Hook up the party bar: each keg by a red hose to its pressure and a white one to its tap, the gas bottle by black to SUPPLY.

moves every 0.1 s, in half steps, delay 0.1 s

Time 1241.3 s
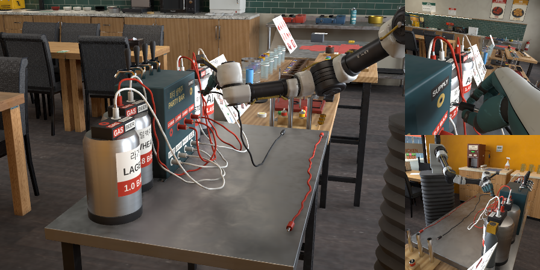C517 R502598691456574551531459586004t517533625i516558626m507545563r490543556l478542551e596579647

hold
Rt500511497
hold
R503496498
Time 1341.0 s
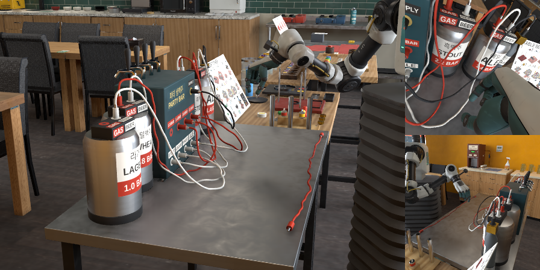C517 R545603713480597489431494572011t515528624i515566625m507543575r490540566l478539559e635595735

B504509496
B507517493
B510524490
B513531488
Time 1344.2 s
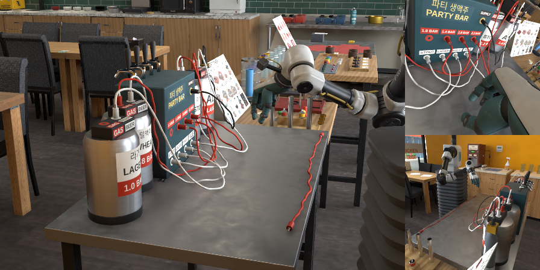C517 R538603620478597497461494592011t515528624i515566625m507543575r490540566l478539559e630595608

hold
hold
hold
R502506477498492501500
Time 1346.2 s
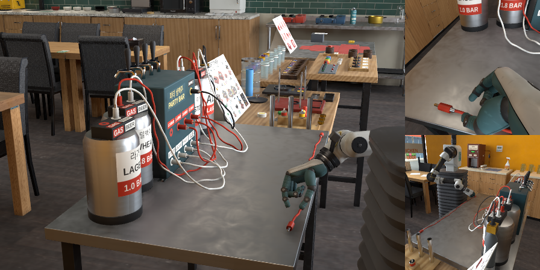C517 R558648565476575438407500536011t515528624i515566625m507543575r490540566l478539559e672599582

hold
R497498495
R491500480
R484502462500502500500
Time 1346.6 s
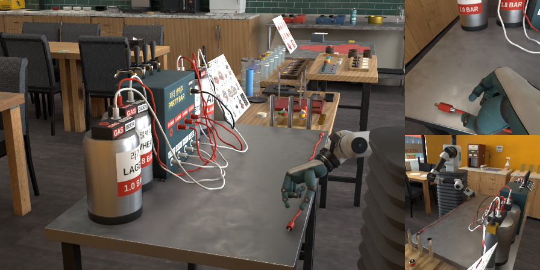C517 R558649564476575439407500536011t515528624i515566625m507543575r490540566l478539559e671600578

R481510450502504499500
R480518446
R485522457
R490522475
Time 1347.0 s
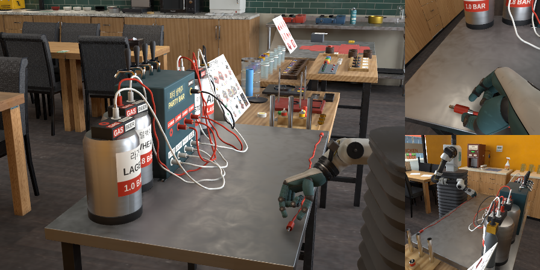C517 R554652554475576440407500538011t515528624i515566625m507543575r490540566l478539559e667608558

R496522491500500500500
R498516497
R498508497
hold
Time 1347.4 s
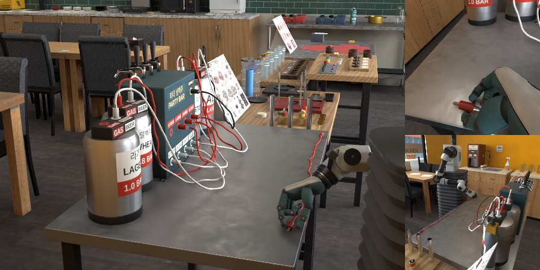C517 R554656552475576439407500538011t515528624i515566625m507543575r490540566l478539559e666608556

hold
Rt499504500i500496500
hold
Ri500495500
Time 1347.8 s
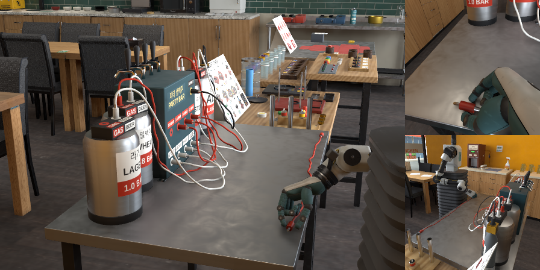C517 R554656552475576439407500538008t516530624i515563625m507543574r490540566l478539559e666608555

Rt499504500i500495500
Ri500495500
Rt499504500i500499500
Rt500505498i501494498m500500499r500501499
Rt500511497i502488496m500500497r500500497l501500498
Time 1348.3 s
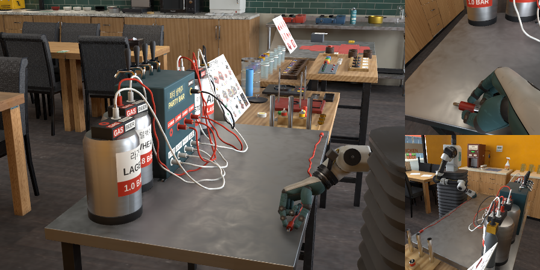C517 R554655552475576439407500538004t516532625i515560626m507543574r490540566l478539559e666608555

Rt501515495i503483494
R499492498m500500497r500500497l501500497
R499484498t501517494m500500497r500500497
R497472499t500514495i502487495m500500497r500500497l501500498
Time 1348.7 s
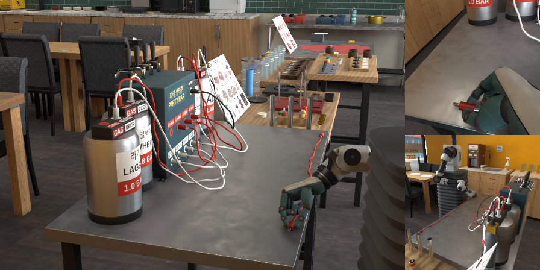C517 R554655552475576439407500538003t516533624i516558625m507543571r490540563l479539557e666608555

R499466498t500509497i501492497m500500497r500500497l500500498
R499476498t500507498i501493498m500500497r500500497l500500498
Rm500500497l500500498
Rm500500497r500501498l500501498
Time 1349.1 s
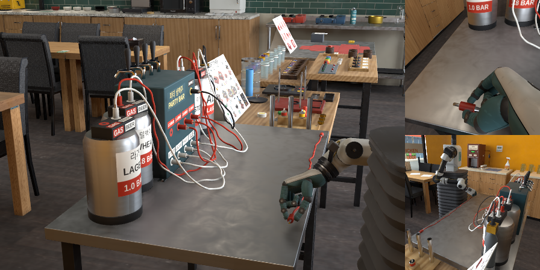C517 R554650552475576439407500538003t515533624i516559625m507544567r490540559l479540554e667608556

hold
hold
Rt501507498m500501499r499502499l500501499
hold
hold
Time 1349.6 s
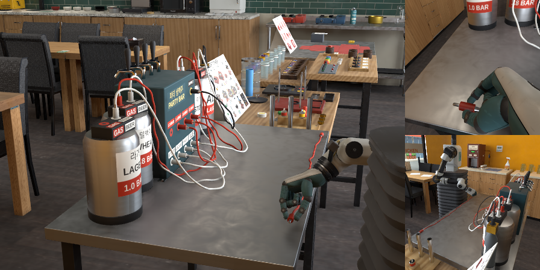C517 R554650552475576439407500538004t515533624i516559626m507545564r490542557l478541552e667608556

hold
R493478500502498503500t501508498i501491497
R484454501504494509500m500500499r500501499
R464430500512488521500t501509498
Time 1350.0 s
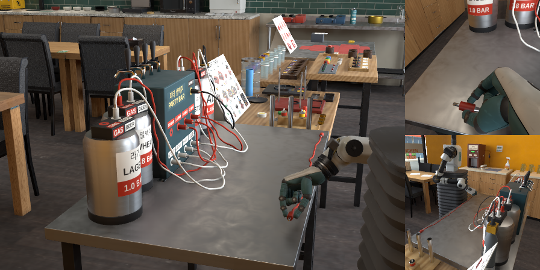C517 R552645553474576440407496536004t515533624i516559625m507545564r490542557l478541552e666608557

R442414500517484532500
R426406501519482535500
R417408505520482537500
R411416507523486538500
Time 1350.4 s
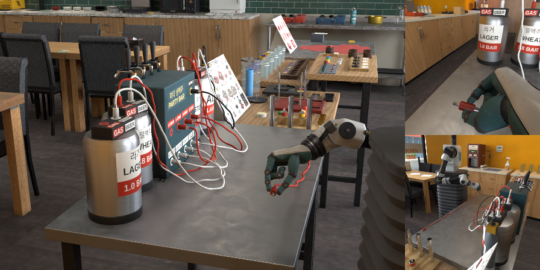C517 R537627554462576446407469522004t516533624i516559625m507545563r490543556l478541551e656612562

R406420510525488537500
R403424510527490533500
R401428511529492529500t501510497m500500499l500501499
R400430512530494526500t501509497
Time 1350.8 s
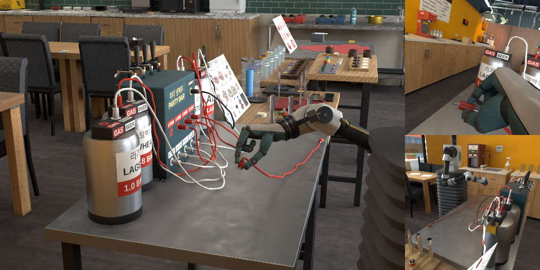C517 R516611557448574458417445506004t516533624i516559625m507545563r490543556l478542551e635616564

R398432513531496525500
R398434513533498521500t501511497i502490497
R399434510537500519500t500513496i502488496
R397434509542502515500t500515495i502486495
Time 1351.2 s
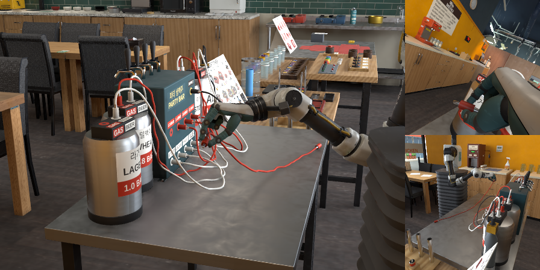C517 R493597561437573475427433488003t517533624i516559625m507545563r490543556l478542551e610614561

R396436507542502513500t500516495i503484494
R395436505544504509500t500518494i503482493
R394440504549504505500t500519493
R396446503552504501500
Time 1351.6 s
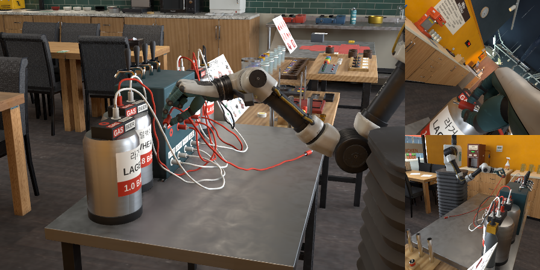C517 R470584563432573500431436467003t517534624i516559625m507545563r490543556l478542551e584604554

R400452502554504498500i503481493
R407462502557502495500
R416474501557502491500
R426488501555500489500
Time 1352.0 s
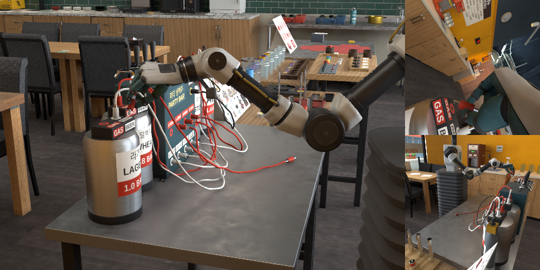C517 R449576566435570530428456446003t517534624i516559626m507545562r490543556l478542551e566587548

R433496501554498488500
R445504501550496488500
R458508499544494487500
R473508499534494489500
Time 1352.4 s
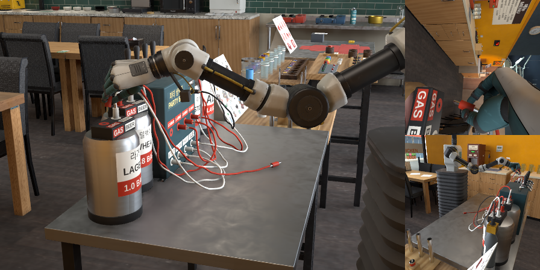C517 R437576567440560552428486433003t517534624i516559626m507545562r490543556l478542551e556573545

R484504498523496494500
R494502499511498498500t499515495i503484494
Rt498509497i502489496
Rt498507498i502491497
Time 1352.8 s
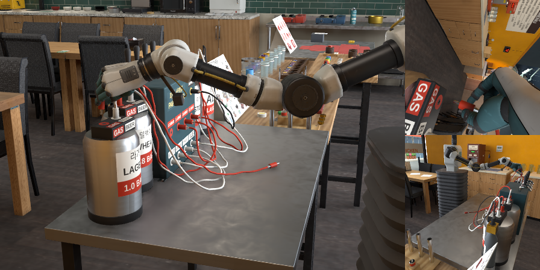C517 R434577567440556557429495430003t517534624i516559626m507545562r490543556l478542551e554569545

hold
Rt498509497i501492497
hold
R505496497
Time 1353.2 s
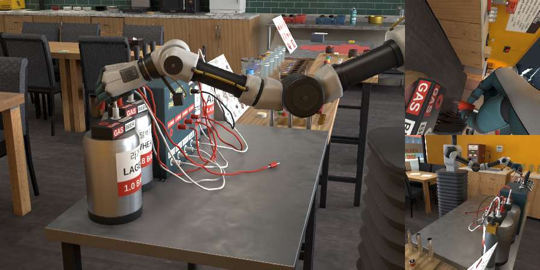C517 R434577567440556557429495430004t517533624i516559625m507545562r490543556l478542551e554569545

R506496498
hold
hold
hold
hold
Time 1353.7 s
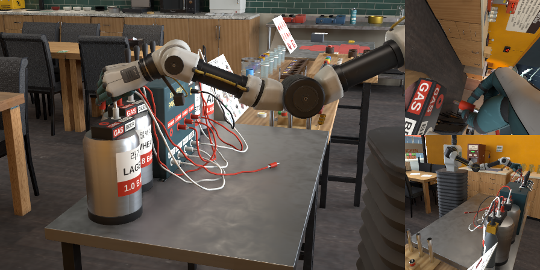C517 R435577567440556557429495430004t516533624i516559625m507545562r490543556l478542551e555569545

hold
hold
hold
R502504499510500491500
R500514500519500482500
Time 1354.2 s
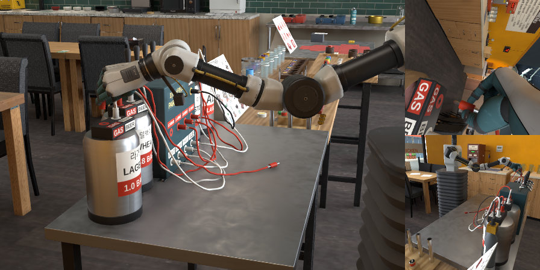C517 R435578568442556559429499430004t516533624i516559625m507545562r490543556l478542551e554568545

R501518497516500484500
R501516497507500493500
R502512496
R503508498
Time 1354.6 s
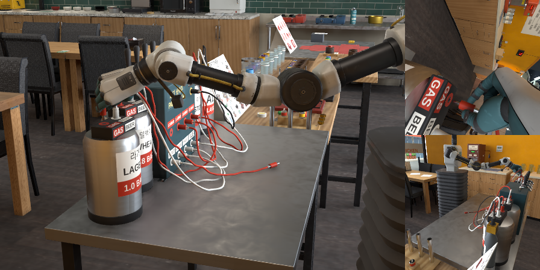C517 R434582568446556563429509430004t516533624i516559625m507545562r490543556l478542551e553565544

R503508498
R503508498
R503506498
R503504498
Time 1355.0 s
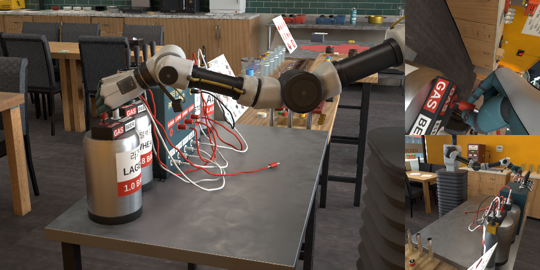C517 R434584568446556563429509430004t516533624i516559625m507545562r490543556l478542551e553566544

hold
hold
hold
hold
R502498499
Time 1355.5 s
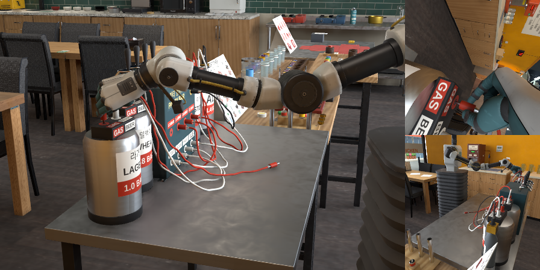C517 R434585568446556563429509430004t516533624i516559625m507545562r490543556l478542551e553567544

hold
R502500499i502490497
R503502498498500501500t499511497i502488496
Rt499513496i502486495
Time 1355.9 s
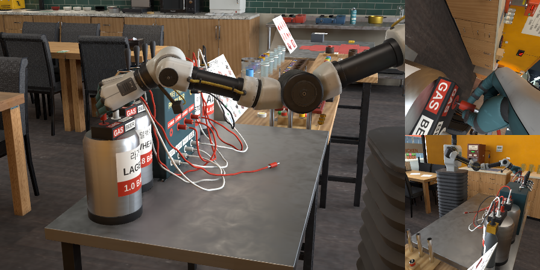C517 R434585568445556562429508430004t515533624i516559625m507545562r490543556l478542551e553567545

R504504499498500501500t500515495i502484494
R503506501499500503500t501517495i503483494
R503510501498500504500t502518494i504481493
R506514501495500503500
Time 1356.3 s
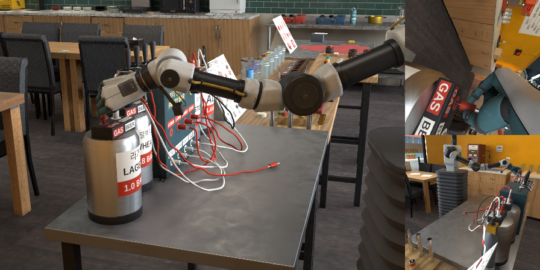C517 R434585568444555562429505430003t515534624i516559625m507545562r490543556l478542551e554568545

R506518501495500503500
R507516503495500503500
R507516503
R504512502t506517494i500481492
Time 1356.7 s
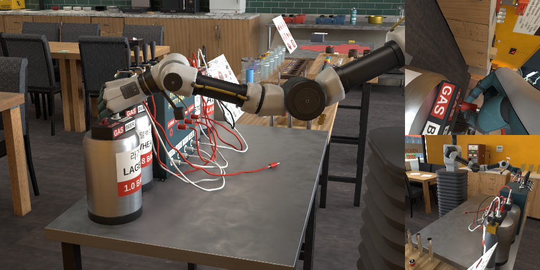C517 R435587568442556559429500430001t512535623i519559626m507545562r490543556l478542551e555571545

R500500500506500494500
R497490499509500489500t508517494
hold
R502490499
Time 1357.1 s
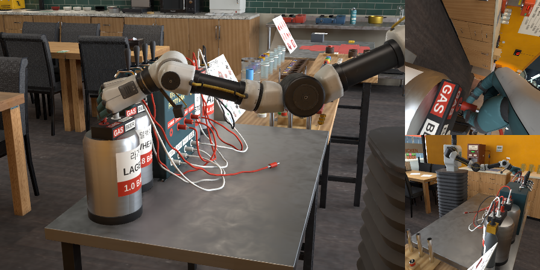C517 R434587568445556561429507430002t514534624i518558625m507545562r490543556l478542551e554568545

R503492498
Rt505516495i500485494
Rt505510497i500490497
Rt505509497i500492497
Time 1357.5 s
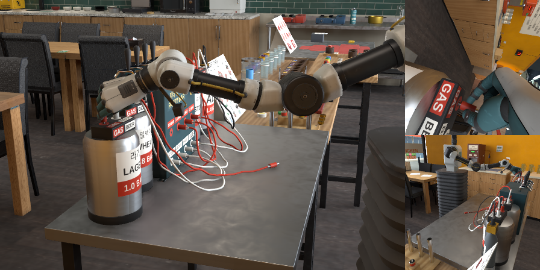C517 R435586568445556562429507430003t516534624i516558625m507545562r490543556l478542551e554568545

Rt504511497i502490497
Rt502510497i501492497
Rt501509498i500494498
Rt501505499i500497499
R502498499t500501500i501500500
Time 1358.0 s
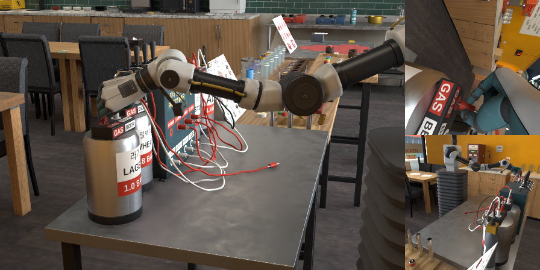C517 R434586568445556562429507430003t517533625i516558625m507545562r490543556l478542551e554568545

R502492499494500502500t500498500i500502500
R501480502483500504500t500497500i499504500
R499470503477500506500i499503500
R499466503476500507500
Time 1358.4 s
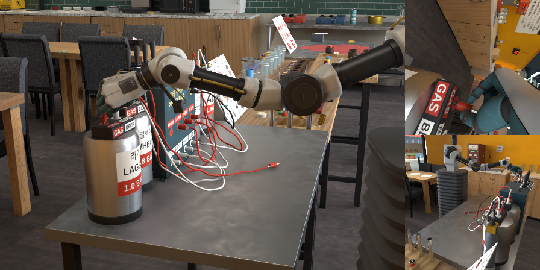C517 R434583568443561556429498430008t517530625i516562625m507545562r490543556l478542551e554568547

R501474502480500506500
Ri500501500m500500501
Rt499500500m500500502r500500503l500499501
R502496496t498500500i500501500m500499507r500499504l500498503
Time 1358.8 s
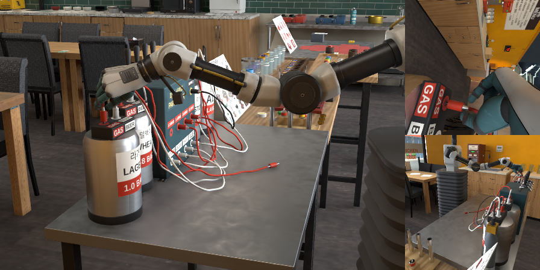C517 R434581569442564550429490430009t517530625i516563625m507545563r490543557l478542551e554568548

Ri500501500m500499504r500496505l500498505
Rm499499507r500498506l501497505
Rm499500505r500500504l501499505
Rm499500505r500501503l501500504
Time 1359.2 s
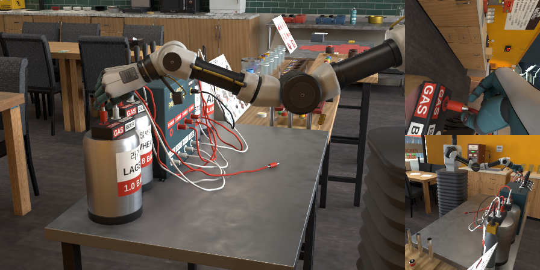C517 R434580568442564550429490430009t516529625i516564625m506543571r490540564l478539557e554568548

R503496498m500500502r500500502l501500502
Rm500500502l501500501
hold
Rr500500501
R502496499
R503498501
R503498505
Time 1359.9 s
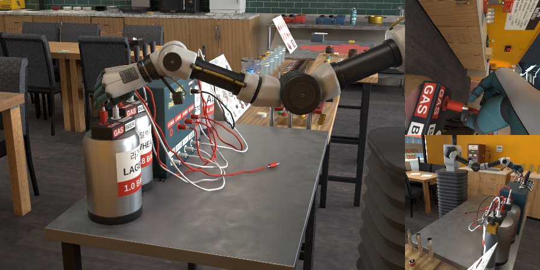C517 R434580569442564550429490430009t516529625i516564625m506543574r490540566l479539559e554568548

hold
hold
hold
Rt499506500i500495500
hold
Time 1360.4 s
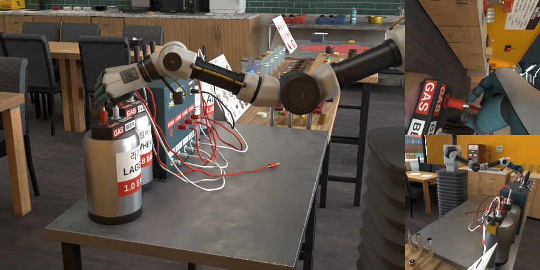C517 R434581570442564550429490430009t516530625i516564625m506543574r490540566l479539559e554568549

Rt500506500i500495500
Rt500506500i500495500
Rt500505500i500495500
Rt500501500i501495500
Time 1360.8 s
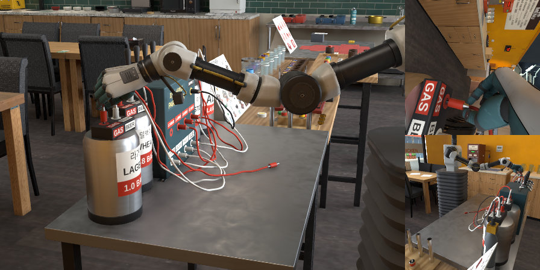C517 R434581570442564550429490430000t515536625i516557626m506543574r490540566l479539559e554568549

Rt500504499i500497499
Rt501511497i502490497m500500499r500500499l500500499
Rt502518494i503485494m500500497r500500497l500500497
Rt502521492i503481492
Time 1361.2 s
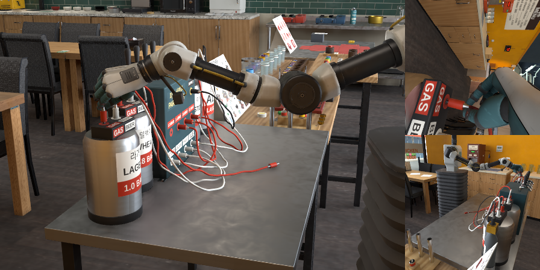C517 R434581569442564550429490430000t515537625i516556626m506543574r490540566l479539559e554568549

R502498496m500500497r500500497
R502500492m500500497r500500497l501501498
Rm500500497l501501498
Rm500500497r500500497l501501498
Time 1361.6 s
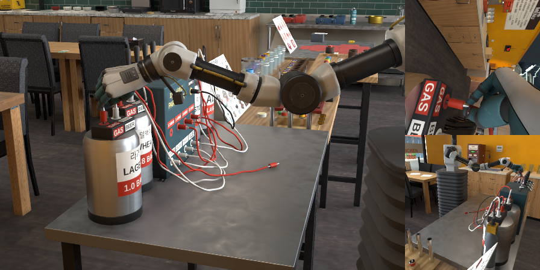C517 R434581569441564550429490430000t515538625i516555626m506543570r490540562l479540555e554568548

R502506496m500500497l500500498
R503516498m500500497r500501497l500500498
R504526499
R506536501m500500497r500501498l500501498
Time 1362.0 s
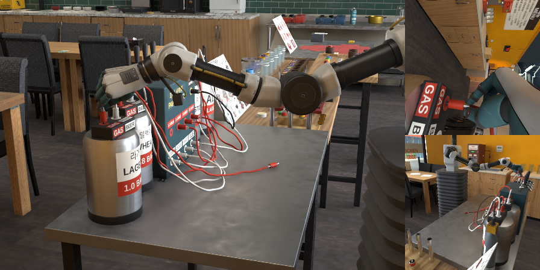C517 R434581569441563550429489430000t514539624i516556626m506544566r490541559l479540553e554569548

R506542501
R504546502
R504544502m500501499r500501499l500501499
hold
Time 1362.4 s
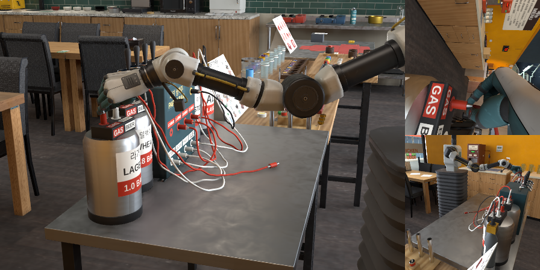C517 R434584569440562551429488430000t510541623i516558626m506544564r490541557l478541551e555570548

hold
R503528501r499501499
R502516499
R502506499
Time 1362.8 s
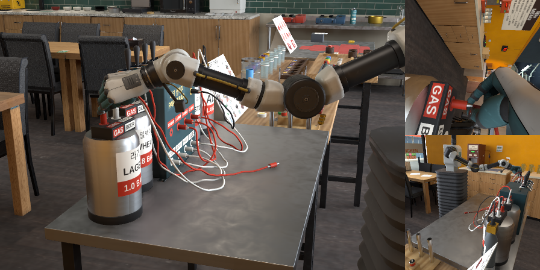C517 R435584569440562550429488430000t510541623i516558626m506545563r490543556l478542551e555570548

R502498499
R502496499t506510497i503485495m500500502r500499502l500499501
Rt505498500i501497498m500498504r500499503l501498505
R503498498t504490501i499505499m500499509r500498508l501497506
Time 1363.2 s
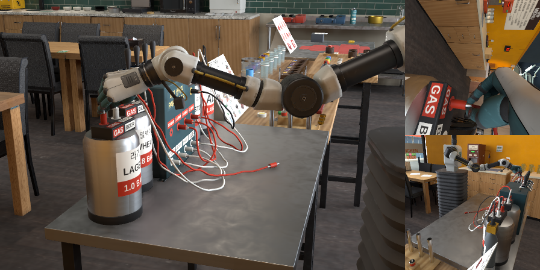C517 R434583569441564550429489430000t511540624i517558626m506545564r490542557l478541551e554570548

Rt503489500i498507499r500499505l501498507
Rt502490500i498507499m500500505
Rt501496500i499504500m500500502r500500502l500500502
Ri500501500m500500502l500500501
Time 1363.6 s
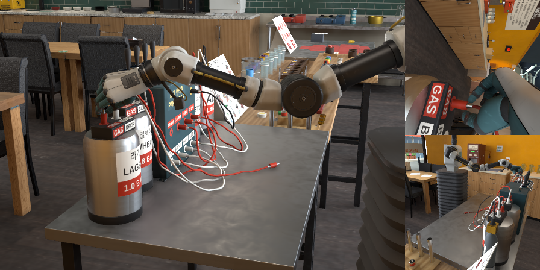C517 R434584569442564550429490430010t515529624i515564625m506543573r490541563l479539559e554570548

R504494495t500499500i500501500r500500502
R515486483i500501500r500500502
R531476472499502498500
R553470467494506494500
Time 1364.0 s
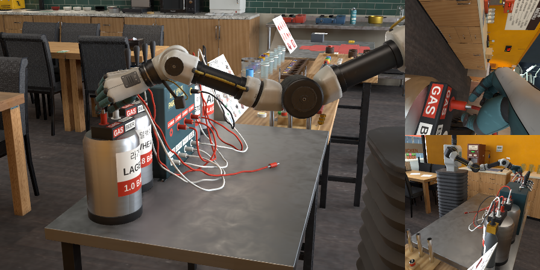C517 R436582567442564550429490430011t515528624i515565625m506543574r490541565l478539559e556573546

R570468475487512492500
R593472498482524488500
R608480521479534483500
R611492546481540482500
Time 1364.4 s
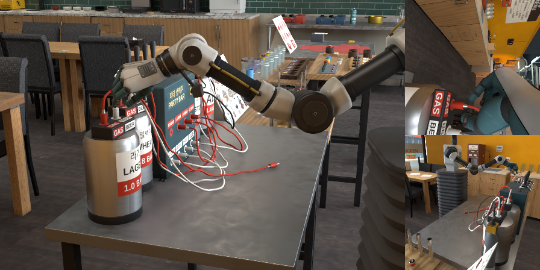C517 R453577564453573550420488441012t515528624i515565625m506544574r490541566l478539559e562581541

R606504561483542482500
R601516572487544485500t500501500
R596522578491544487500
R589528582495546489500
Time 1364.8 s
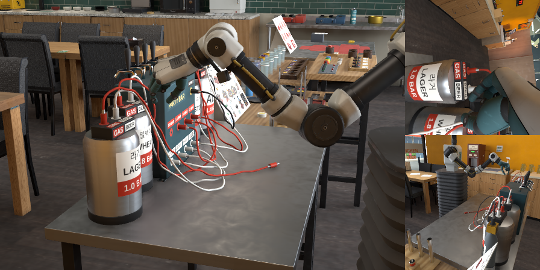C517 R476579578477583551405492469012t515528624i515565625m506544574r490541566l478539559e568590544

R587532586499546488500
R582538587502546489500
R579540589503544491500
R576542588505544489500
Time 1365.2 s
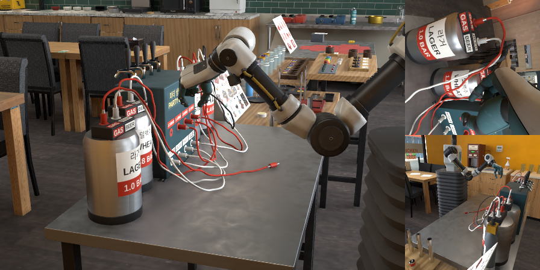C517 R495587596500584554400499502011t515528624i515565625m506544574r490541566l478539559e576597554

R577544590508542490500
R575548587510542491500
R574550585510540491500
R573552583510538491500
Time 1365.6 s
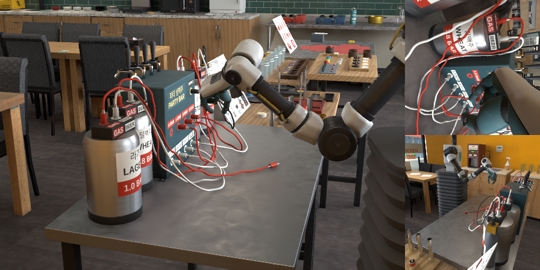C517 R512598616523580555405505532011t515528624i515565625m506544574r490541566l478539559e586603567

R576556584512538489500
R574558581513536491500
R574562578514534493500
R572566575513532494500
